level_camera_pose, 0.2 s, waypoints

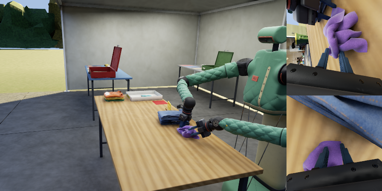R 313 628 1477, -16 98 14, 65 0 76, 33. L 344 592 1312, -66 53 54, 41 85 -34, 28. Base. Camera 644, 1 25 97, 100 -3 0
R578657619484598514565500576033 L586648578434553554541585466028 B500500500

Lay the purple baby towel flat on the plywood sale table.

R578658619484598514565500576027 L586648578434553554541585466026
